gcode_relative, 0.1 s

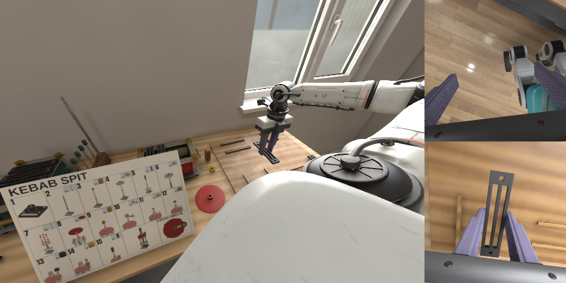R 227 -587 143, 0 -1 -100, -54 -84 1, 33. L 248 279 365, 0 0 -100, 0 -100 0, 128. Base. Head -52 38. Camera 123 -68 559, 49 -62 -61, -79 -61 0

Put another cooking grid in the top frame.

T1 G91 G1 X20.1 Y14.4 Z1.0 A0.0 B0.0 C0.0 S0.0
